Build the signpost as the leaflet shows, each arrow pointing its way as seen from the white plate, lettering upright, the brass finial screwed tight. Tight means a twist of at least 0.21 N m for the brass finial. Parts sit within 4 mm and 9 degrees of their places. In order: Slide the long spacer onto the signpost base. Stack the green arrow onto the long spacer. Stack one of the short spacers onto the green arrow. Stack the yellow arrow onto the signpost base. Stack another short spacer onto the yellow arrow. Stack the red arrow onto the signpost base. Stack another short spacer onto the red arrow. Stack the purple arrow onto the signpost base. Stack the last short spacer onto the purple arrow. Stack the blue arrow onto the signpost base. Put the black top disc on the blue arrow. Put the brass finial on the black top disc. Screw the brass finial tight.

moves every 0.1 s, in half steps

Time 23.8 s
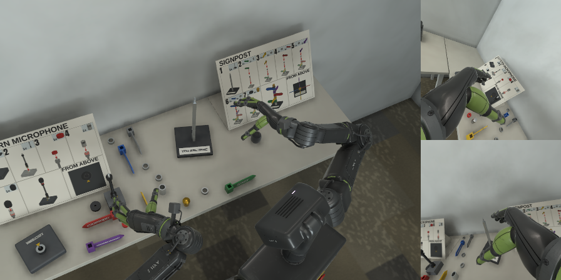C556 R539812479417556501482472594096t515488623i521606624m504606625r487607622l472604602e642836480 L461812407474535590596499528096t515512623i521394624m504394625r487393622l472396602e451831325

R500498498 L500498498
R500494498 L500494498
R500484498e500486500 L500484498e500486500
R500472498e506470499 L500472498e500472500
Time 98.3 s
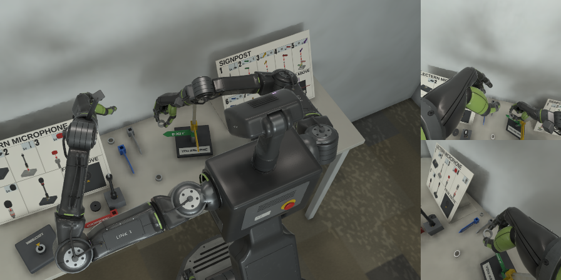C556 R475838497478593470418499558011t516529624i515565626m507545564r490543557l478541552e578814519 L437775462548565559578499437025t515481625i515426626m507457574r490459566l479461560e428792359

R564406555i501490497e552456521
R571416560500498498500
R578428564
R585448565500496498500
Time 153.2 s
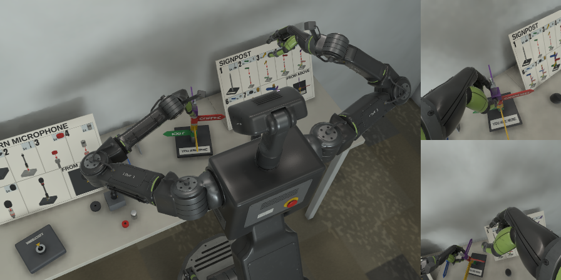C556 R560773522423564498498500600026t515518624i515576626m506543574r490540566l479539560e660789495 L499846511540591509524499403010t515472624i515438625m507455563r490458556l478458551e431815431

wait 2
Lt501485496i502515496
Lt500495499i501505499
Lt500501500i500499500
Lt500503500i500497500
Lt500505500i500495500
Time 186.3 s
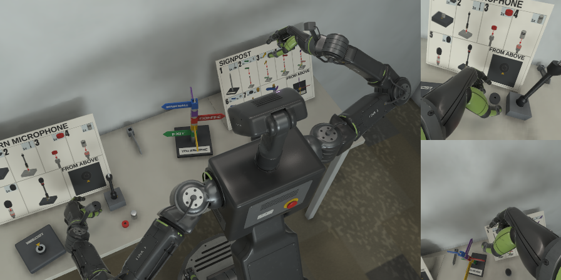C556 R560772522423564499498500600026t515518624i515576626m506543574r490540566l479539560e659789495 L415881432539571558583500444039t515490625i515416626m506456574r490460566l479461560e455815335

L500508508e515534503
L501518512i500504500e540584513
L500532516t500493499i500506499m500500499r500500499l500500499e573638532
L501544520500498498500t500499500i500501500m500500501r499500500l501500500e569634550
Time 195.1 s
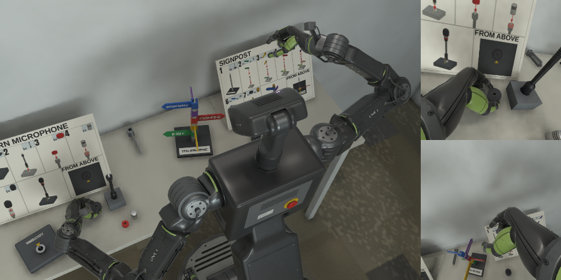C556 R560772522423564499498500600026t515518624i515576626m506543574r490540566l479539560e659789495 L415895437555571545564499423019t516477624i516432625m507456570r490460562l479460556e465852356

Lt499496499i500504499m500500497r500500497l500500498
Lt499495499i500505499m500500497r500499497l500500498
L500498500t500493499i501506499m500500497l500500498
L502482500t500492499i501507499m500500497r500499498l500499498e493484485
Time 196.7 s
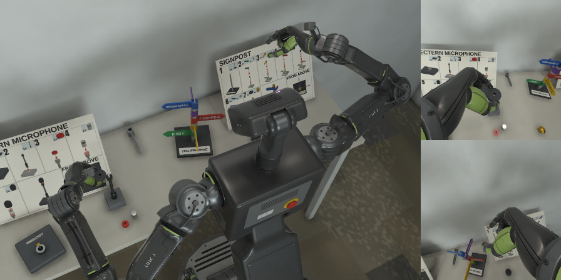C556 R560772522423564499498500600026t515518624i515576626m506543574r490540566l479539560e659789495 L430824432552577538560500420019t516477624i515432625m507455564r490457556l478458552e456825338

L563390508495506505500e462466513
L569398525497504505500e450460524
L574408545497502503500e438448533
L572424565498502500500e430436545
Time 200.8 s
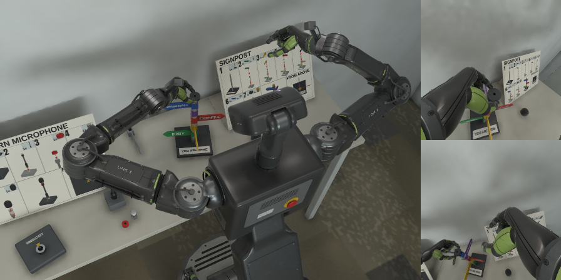C556 R560773522423564498498500600026t515518624i515576626m506543574r490540566l479539560e659789495 L500825511570570513519500402020t516478624i515431625m507456568r490459561l478460555e424783420

hold
L500498498
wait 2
L500500498502500498500
L500504498
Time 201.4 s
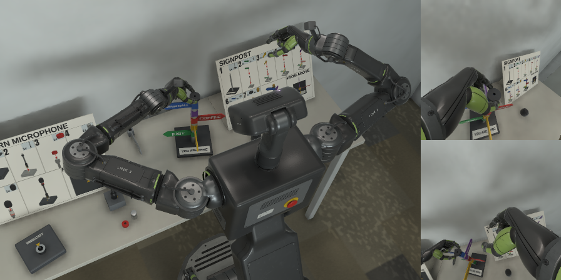C556 R560773522423564498498500600026t515518624i515576626m506543574r490540566l479539560e659789495 L500825511571569514519500402020t516478624i515431625m507456568r490459561l478460555e424784420

L500508498e500500502
L500510498e500500502
L500514498e501506504
L499518496
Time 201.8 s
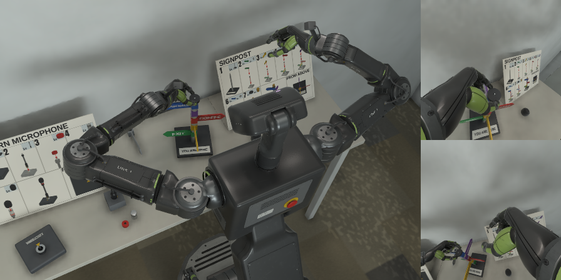C556 R560772522423564498498500600026t515518624i515576626m506543574r490540566l479539560e659789495 L500828511571569514519500402020t516478624i515431625m507456568r490459561l478460555e424785421

L499514496
L500510498
hold
hold
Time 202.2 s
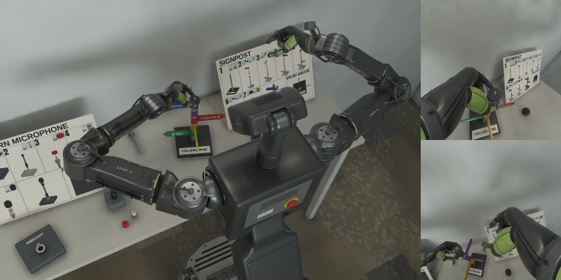C556 R560772522423564498498500600026t515518624i515576626m506543574r490540566l479539560e659789495 L500830511571569514519500402019t516478624i515431625m507456568r490459561l478460555e424786421

L499500496
hold
Lt500498500i500502500
Lt500501500i500501500
Lt500502500i500498500
Lt500504500i500496500
Lt500510500i500488500m500500502r500500501l500500501
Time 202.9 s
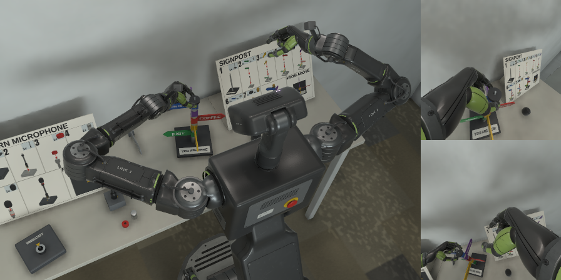C556 R560773522423564498498500600026t515518624i515576626m506543574r490540566l479539560e659789495 L500831511571569514519500402023t516480625i515429625m507456568r490459561l478460555e424786421

Lt499508500m500501503r500500502l500500502
Li500493500m500500505
Lr500500502l500500502
Lr500500502
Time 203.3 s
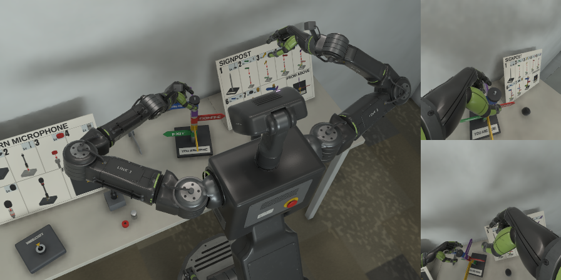C556 R560772522423564498498500600026t515518624i515576626m506543574r490540566l479539560e659789495 L500831511571569514519500402036t515488625i515419625m507456573r490459563l478460557e424786421

Lm499500501r500500502l500500502
hold
Lm500500501r500501501
L500490498r500501501l501501501
L500474498
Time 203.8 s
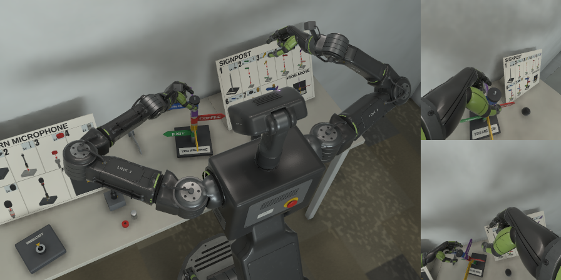C556 R560773522423564498498500600026t515518624i515576626m506543574r490540566l479539560e659789495 L500830511571569514519500402036t515488625i515419625m506456574r490459565l478460559e424786421

L500458498
L501446496
L501444496
L502452498e503474497
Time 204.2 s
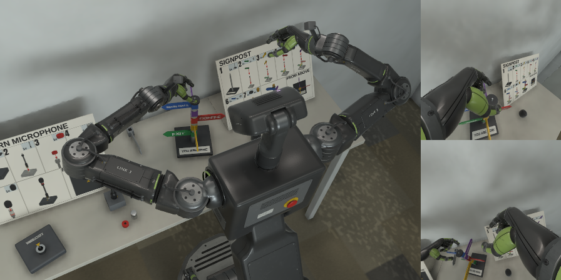C556 R560772522423564498498500600026t515518624i515576626m506543574r490540566l479539560e659789495 L500819511571569514519500402036t515488625i515419625m506456574r490460566l479461560e424781420

L500468498
hold
hold
hold
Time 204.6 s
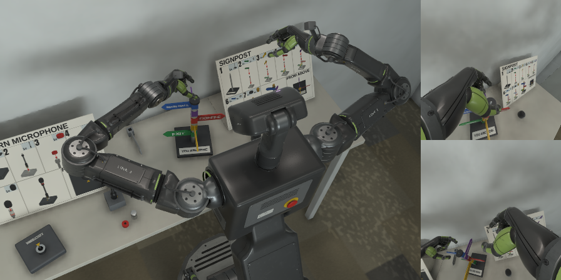C556 R560773522423564498498500600026t515518624i515576626m506543574r490540566l479539560e659789495 L500816512571569514519500402036t515488625i515419625m506456574r490460566l479461560e424779419

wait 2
Lt500502500i501496500m500500504
Lt500510501i504488501m499497522
Lt500518500i505481500m498476542
Lt500520498i506482498m499452543
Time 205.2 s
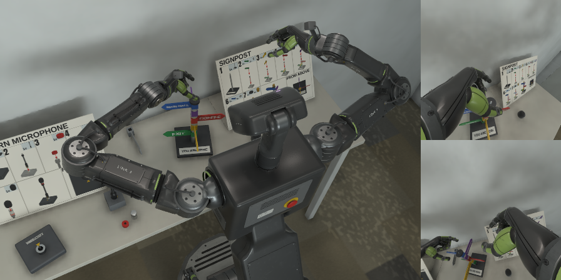C556 R560772522423564498498500600026t515518624i515576626m506543574r490540566l479539560e659789495 L500816512571569514519500402054t515498625i518406626m505452599r490460566l479461560e424779419

Lt500514498i506488498m500443527
Lm502464508
Lm502481500
hold
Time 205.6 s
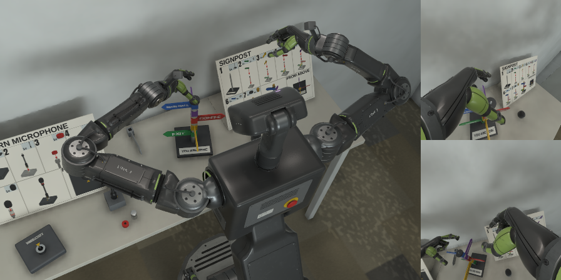C556 R560772522423564498498500600026t515518624i515576626m506543574r490540566l479539560e659789495 L500816512571569514519500402096t515512623i524394624m506397626r490460566l479461560e424779419

hold
L504500491500506500500t500490501i500505501m500506500
L510502481500512500500t500483501i500512501m500512500
L516504470500522500500t500485501i500514501m500512500
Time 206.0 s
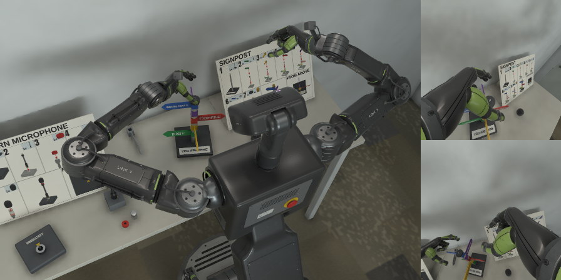C556 R560773522423564498498500600026t515518624i515576626m506543574r490540566l479539560e659789495 L501816510572569511515500401087t515502624i524400625m507400625r490460566l479461560e424779419

L520508461500532502500t500487500i500512500m500512500
L520514452500540502500t500493500i500511500m500512500
L519516448500544502500t500493500i500511500m500512500
L514522445501550504500i500499500m499500500
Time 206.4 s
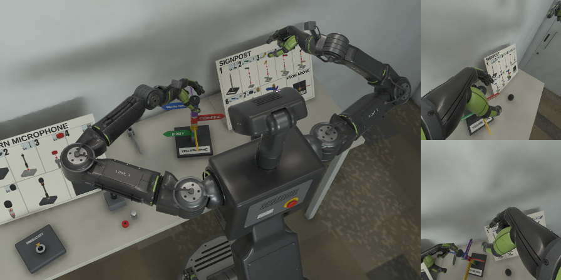C556 R560772522423564498498500600026t515518624i515576626m506543574r490540566l479539560e659789495 L505819499571570490487500401059t515490624i524416626m507416625r490460566l479461560e423786418

L511526442501556506500t500491500i499500500m499500500r500500499l500500499e500540510
L505532441503560505500t500501500i500501500m500501500r500500501l501500500e502534516
L501538442504560507500t500498500i500506500m500506500r500500499l500500499
L495546442506562509500t500501500i500503500m500504500r500500501l500500501
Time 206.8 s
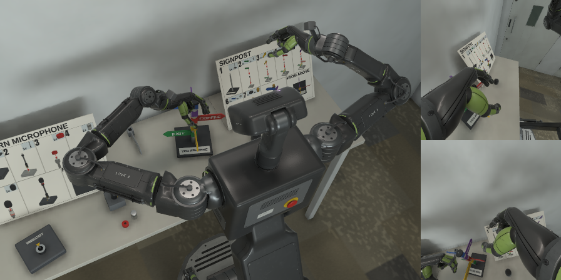C556 R560773522423564498498500600026t515518624i515576626m506543574r490540566l479539560e659789495 L506827486557573463445500416054t515486624i524418626m506418625r490460566l479461559e423794421

L491550443509562510500t500497500m500501500l500500501
L485560442513560511500t501492499i500502499m500502499r500500499l500500499
L480566441517558512500t500499500i500501500m500502500r499500500l500500499e504518507
L476572440522554514500t500502500i500501500r500500501l501500500
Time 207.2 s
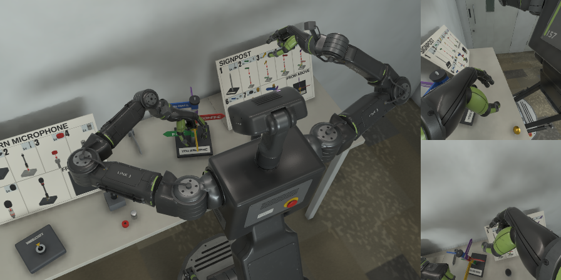C556 R560773522423564498498500600026t515518624i515576626m506543574r490540566l479539560e659789495 L502840472530581450414501449045t515481624i523421625m506421625r490460565l479461559e425800424

L474576440525550513500r500500501l500500501
L472582439531546511500
L473584436535540510500t500501500
L477586436539534508500e488516439
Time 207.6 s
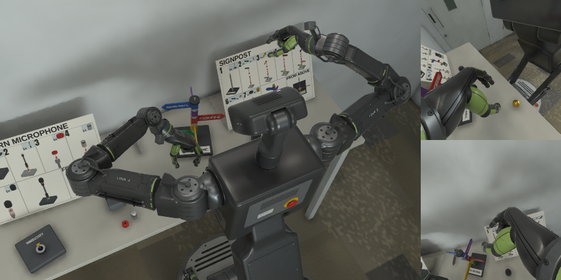C556 R560772522423564498498500600026t515518624i515576626m506543574r490540566l479539560e659789495 L495859460507593463402500483049t515485624i523421625m506421625r490460566l478461560e423806417

L481584437542530505500
L490568447540524503500
L496554458533518503500
L502536473525514500500
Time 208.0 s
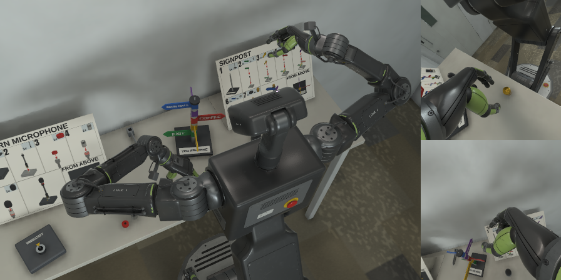C556 R560772522423564498498500600026t515518624i515576626m506543574r490540566l479539560e660789495 L492875449500600491400500502049t515485624i523421625m506421625r490460566l478461560e422809402

L505520487516510498500
L505510495508506498500
L502502498
hold
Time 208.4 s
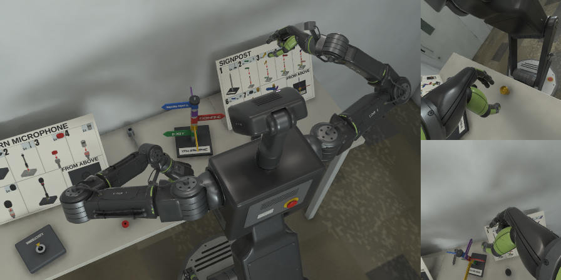C556 R560773522423564498498500600026t515518624i515576626m506543574r490540566l479539560e659789495 L493878448501600499400501507049t515485624i523421625m506421625r490460566l478461560e422810400

hold
L506508492i500501500
L513522485
L516532480
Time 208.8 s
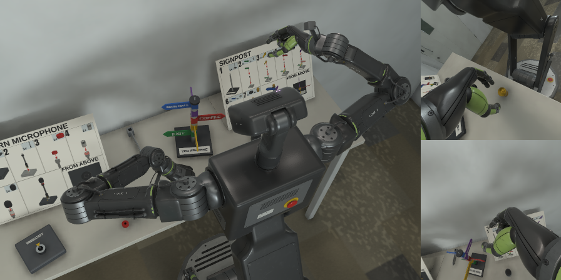C556 R560772522423564498498500600026t515518624i515576626m506543574r490540566l479539560e659789495 L495881446501600499400501507049t515485624i523421625m506421625r490460566l478461560e422811400

L516536480
L511536485
L504534491
L499528496
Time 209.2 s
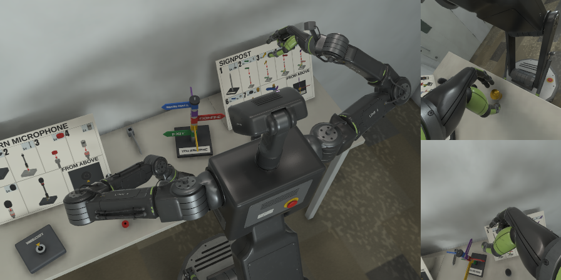C556 R560772522423564498498500600026t515518624i515576626m506543574r490540566l479539560e659789495 L497890443501600498400501507049t515485624i523421625m506421625r490460566l478461560e423815400

L499518496
L500508498
L502502498
hold
hold
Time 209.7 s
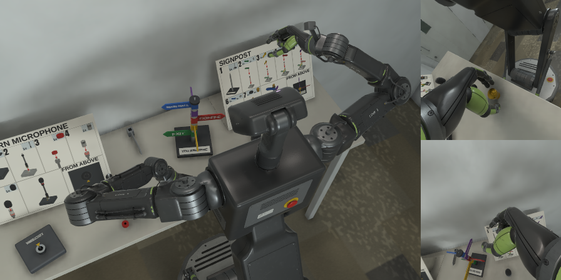C556 R560772522423564498498500600026t515518624i515576626m506543574r490540566l479539560e659789495 L497891443501600499400501507049t515485624i523421625m506421625r490460566l478461560e423816400

L500498498t500495500i500505500m500505500
hold
Li500505500m500505500
Lt500496500i500505500m500505500
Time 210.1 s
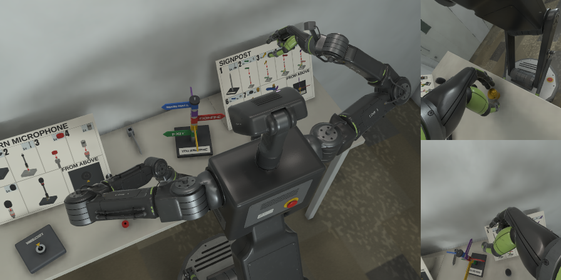C556 R560772522423564498498500600026t515518624i515576626m506543574r490540566l479539560e659789495 L497891443501600499400501507039t515480624i523427625m506427625r490460566l478461560e423816400

Li500505500m500505500
Lt500496500i500505500m500505500
Lt500496500i500505500m500505500
Lt500496500i500505500m500505500
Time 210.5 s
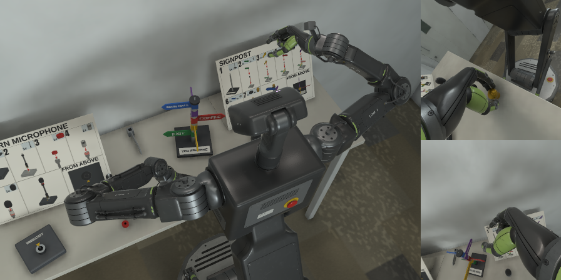C556 R560772522423564498498500600026t515518624i515576626m506543574r490540566l479539560e659789495 L497891443501600499400501507028t515476624i523433625m506433625r490460566l478461560e423816400

Lt500496500i500505500m500505500
Lt500496500i500505500m500505500
Lt500501500m500503500
Lt500494499i500503499m500503499r500500499l501500499
Lt501487496i499505498m500505497r500500497l501500497
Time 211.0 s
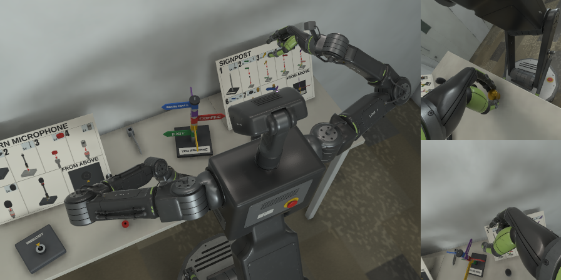C556 R560772522423564498498500600026t515518624i515576626m506543574r490540566l479539560e659789495 L497891443501600499400501507023t515475625i524438626m506437626r490460566l478461560e423816400

Lt502481494i499507497m500507496
Lt501483495r500500497l501500497
Lt501483496i499509498m500509497r500500497l501500497
Lt501484496
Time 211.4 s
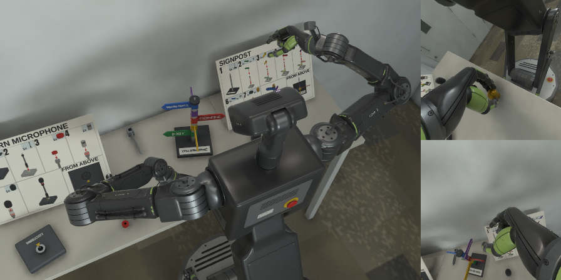C556 R560772522423564498498500600026t515518624i515576626m506543574r490540566l479539560e659789495 L497892443501600499400501507020t515472624i524437625m506437625r490460562l479461556e423816400

Lr500500497l500500498
Li498508497l500500498
L500496498r500499497l500500498
L500482500
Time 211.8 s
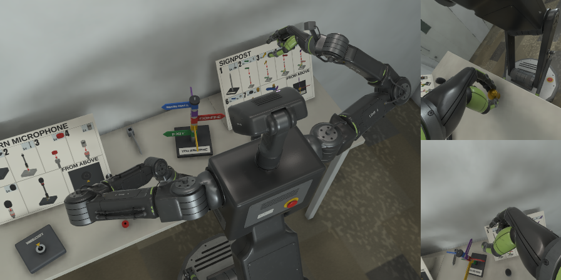C556 R560772522423564498498500600026t515518624i515576626m506543574r490540566l479539560e659789495 L497891443501600499400501507020t515472624i524438625m506437625r490460559l479461553e423816400

L499464506500496502500r500499498l500499499
L499440521500490502500e494472508
L498418537500484500500
L496406554498476500500r499499499l500499499
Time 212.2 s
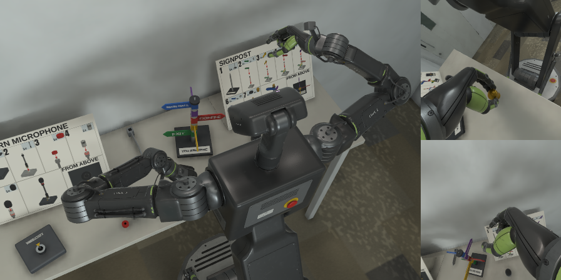C556 R560772522423564498498500600026t515518624i515576626m506543574r490540566l479539560e659789495 L497879448500600499400500500020t515472624i523438625m506437625r490459557l479460552e422811401

L493404567496468501500
L493406576498466498500
L493408577498464500500r500499499l500499499
L492408580498462500500e502462545
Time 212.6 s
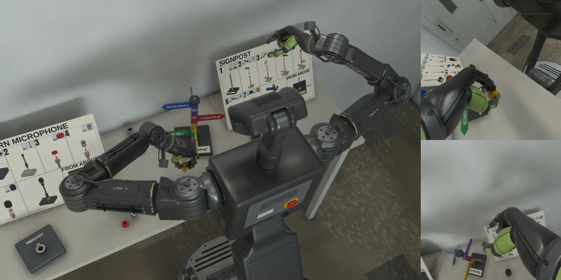C556 R560772522423564498498500600026t515518624i515576626m506543574r490540566l479539560e659789495 L495858465500600496403499474020t515472624i523438625m506437625r490458556l478459551e421804407

L492410580498462500500
L492410582500462500500
L493414584500462500500
L491418586500464500500
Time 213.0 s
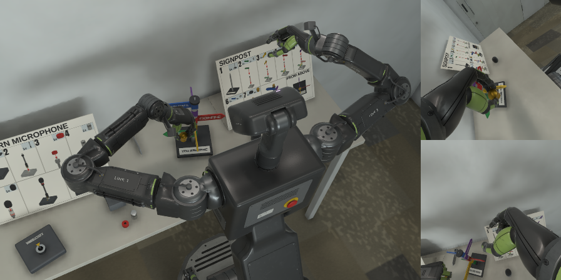C556 R560773522423564498498500600026t515518624i515576626m506543574r490540566l479539560e659789495 L493840484501600495415498447020t515472624i523438625m506437625r490458556l478458550e423796418

L492420590500464500500e520454559
L497428593500464502500
L501436592503464503500
L504452581503470503500
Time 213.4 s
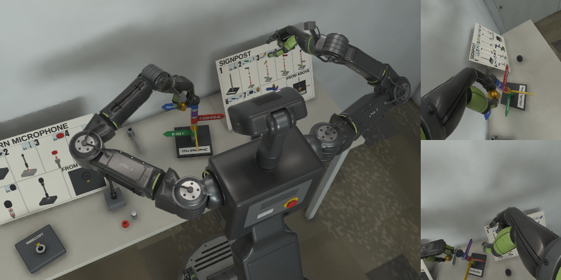C556 R560773522423564498498500600026t515518624i515576626m506543574r490540566l479539560e659789495 L492824505501600495433497426020t515472624i523438625m506437625r490458556l478458550e428786432

L507468566503476503500
L509480547505484503500
L507488529505490503500
L501494512
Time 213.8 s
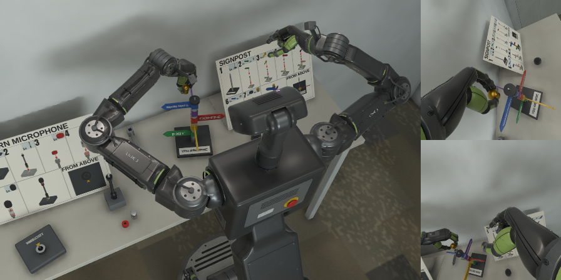C556 R560773523423564498498500600026t515518624i515576626m506543574r490540566l479539560e659789495 L494819517499600497444497417020t515472624i523438625m506437625r490458556l478458550e434783440

hold
hold
L499498496
hold
hold
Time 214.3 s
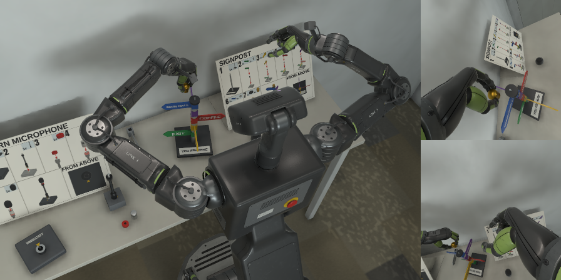C556 R560772522423564498498500600026t515518624i515576626m506543574r490540566l479539560e659789495 L494819517499600497444497417020t515472624i523438625m506437625r490458556l478458550e434783441

L508500492
L515500484
L522500479
L528500477
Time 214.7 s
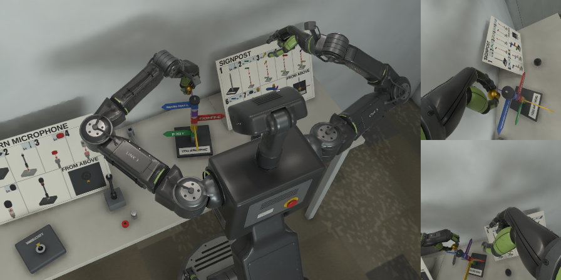C556 R560773522423564498498500600026t515518624i515576626m506543574r490540566l479539560e659789495 L497820515499600497444497417020t515472624i523438625m506437625r490458556l478458550e434782441

L528502477502500502500e502492502
L520504481e502488500
L511504487e500494498
L503504493e500504502
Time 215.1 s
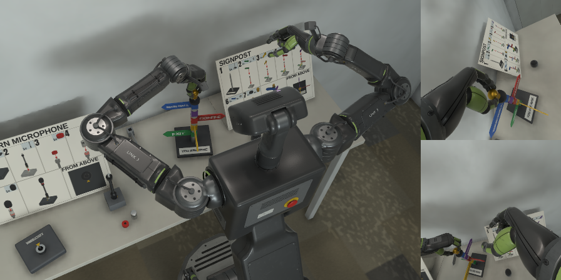C556 R561773522423564498498500600026t515518624i515576626m506543574r490540566l479539560e659789495 L502821512498600498444498417020t515472624i523438625m506437625r490458556l478458550e434781441

L499502496
hold
hold
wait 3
L500498498
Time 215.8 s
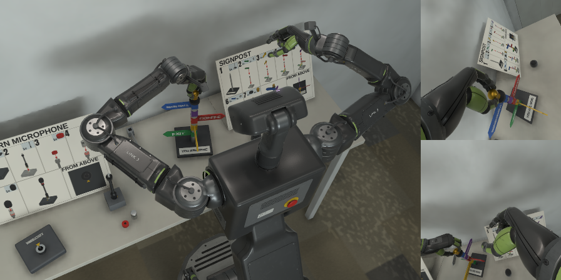C556 R560773522423564498498500600026t515518624i515576626m506543574r490540566l479539560e660789495 L502821512498600498444498417020t515472624i523438625m506437625r490458556l478458550e434781441

L500502498
L501506496
L501506496
L499506496
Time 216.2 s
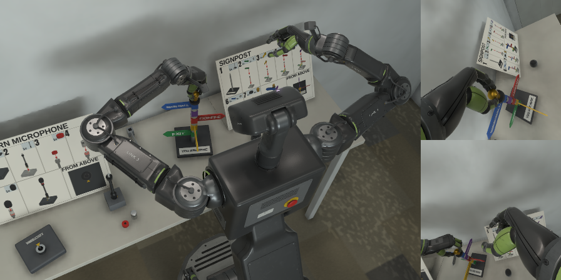C556 R560773522423564498498500600026t515518624i515576626m506543574r490540566l479539560e660789495 L502823512498600498444498417020t515472624i523438625m506437625r490458556l478458550e434782441

hold
L499500496
hold
hold
L499500496500518500500
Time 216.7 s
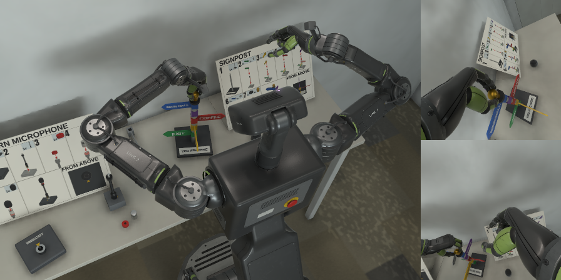C556 R560773522423564498498500600026t515518624i515576626m506543574r490540566l479539560e660789495 L502823512498600498443498418020t515473624i523438625m506437625r490458556l478458550e434782441

L499500496500542500500
L499500494500564500500
L499500494500582500500
L499500494500590500500
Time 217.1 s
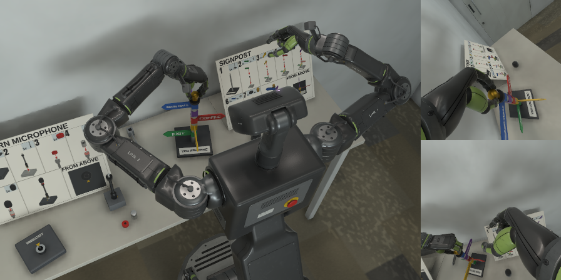C556 R560773523423564498498500600026t515518624i515576626m506543574r490540566l479539560e660789495 L502823512498600499409498458020t515472624i523438625m506437625r490458556l478458550e435788444

L499500494500592500500
Re498500500 L497500495500592500500e547510555
L497500495498592500500
L497500495498592500500
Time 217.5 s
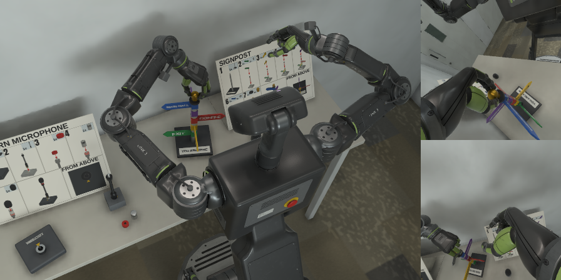C556 R561773522423564499498500600026t515518624i515576626m506543574r490540566l479539560e660789495 L502823511499600500404499526020t515472624i523438625m506437625r490458556l478458550e445791455

L497500497500588500500e565484551
L497500497500572500500e556472540
L497500495500552502500e541470526
L497500497500526502500
